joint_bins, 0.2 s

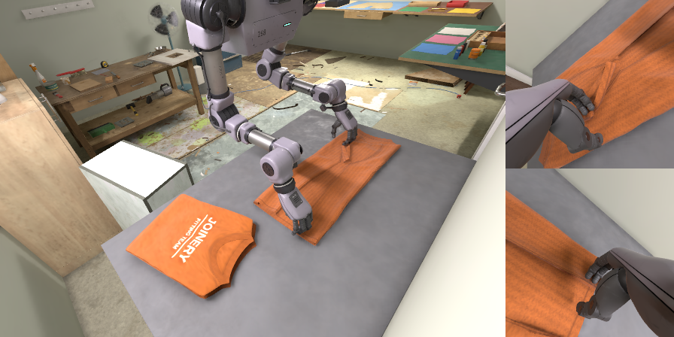R joints -13 -4 103 -4 -66 -1, 365 -251 32, -21 -1 -98, 98 0 -21, 44, tips 15 17 124, 23 76 125, 5 76 125, -13 77 122, -34 77 109. L joints -34 -8 118 -5 -59 -5, 238 238 36, -21 0 -98, -98 0 21, 44, tips 15 -17 124, 23 -76 125, 5 -76 125, -13 -76 122, -34 -77 109. Torso joints 610. Base. Camera 683 -672 696, -59 49 -64, 70 71 -10

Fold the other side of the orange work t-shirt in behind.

125 128 131 129 128 126 117 128 128 128 128 128 128 128 128 128 128 128 128 128 128 128 125 131 130 134 126 121 118 128 128 128 128 128 128 128 128 128 128 128 128 128 128 128 128 128 128 128
